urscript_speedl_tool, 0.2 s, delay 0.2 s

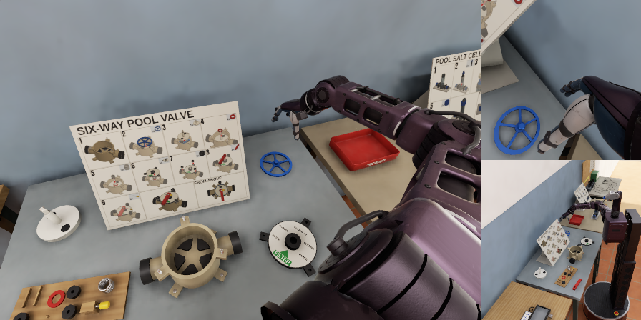R 138 473 555, -6 100 0, -56 -4 83, 81, tips 13 -11 103, 20 89 104, 5 90 105, -9 34 55, -18 33 50. Base. Camera 1453, 0 75 66, 100 0 0

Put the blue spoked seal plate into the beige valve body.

speedl(in_tool([0.021, -0.006, 0.082, 0.05, -0.03, -0.12]), a=5)
rq_move(0)
set_thumb([0.000, 0.000, 0.000])
set_index([0.000, 0.000, 0.000])
set_middle([0.000, 0.000, 0.000])
set_ring([0.000, 0.000, 0.000])
set_little([0.000, 0.000, 0.000])
set_base([0.000, 0.000, 0.00])
